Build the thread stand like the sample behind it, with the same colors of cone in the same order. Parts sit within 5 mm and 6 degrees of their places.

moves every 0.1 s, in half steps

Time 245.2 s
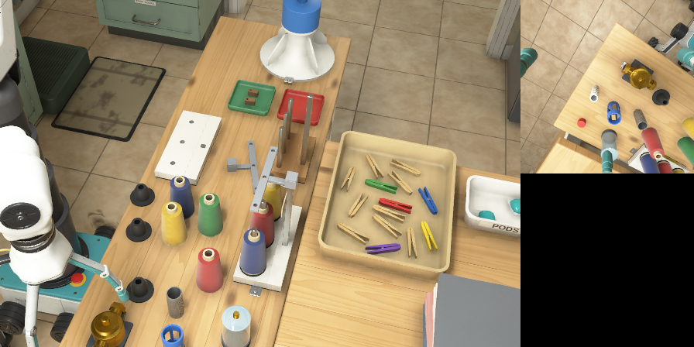C548 R430731384500600500519500598175t500404700i583548700m417548700e338665381

R499498503
B500504500
B498513500
B497526500
B496540500
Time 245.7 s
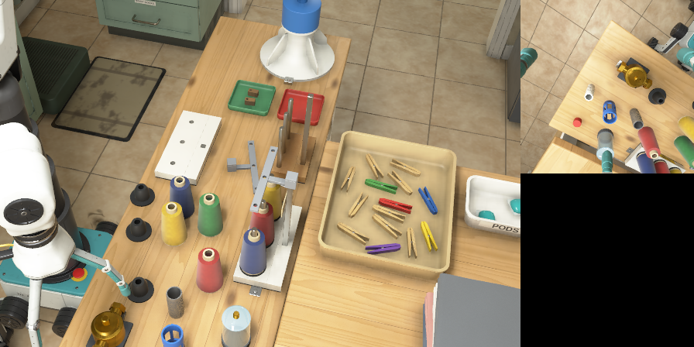C548 R430732389500600501519499598175t500404700i583548700m417548700e339665386

B495551500
B493559500
B492562500
R498496505 B493563499
B493561499
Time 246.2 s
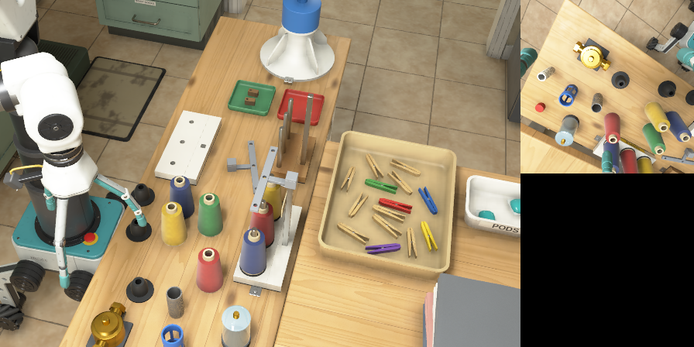C548 R433730424500600499519501598175t500404700i583548700m417548700e341665417

R497502493 B494556500
B494549500
B495540500
B497529500
B499515500
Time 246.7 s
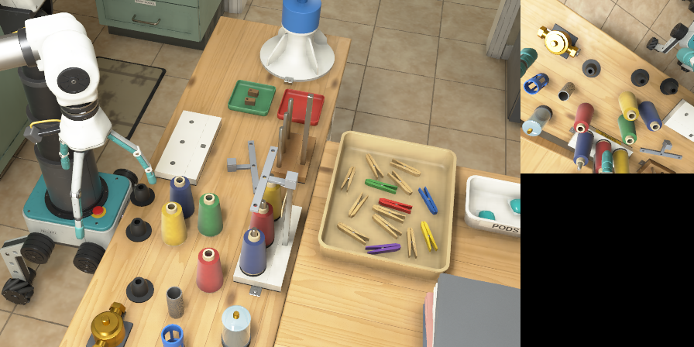C548 R434730446500600500519501598175t500404700i583548700m417548700e342665442

hold
hold
hold
hold
hold
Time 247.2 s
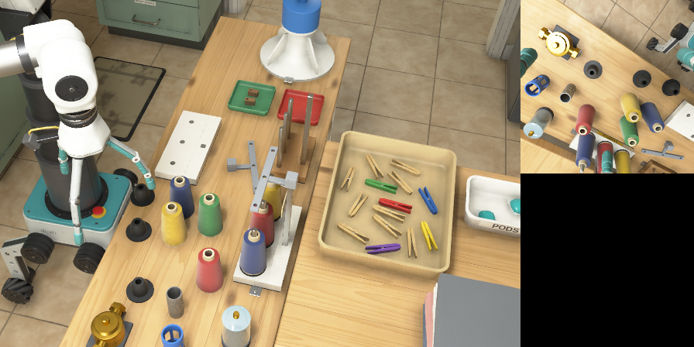C548 R434732443500600500519500598175t500404700i583548700m417548700e342665443

hold
hold
hold
hold
hold
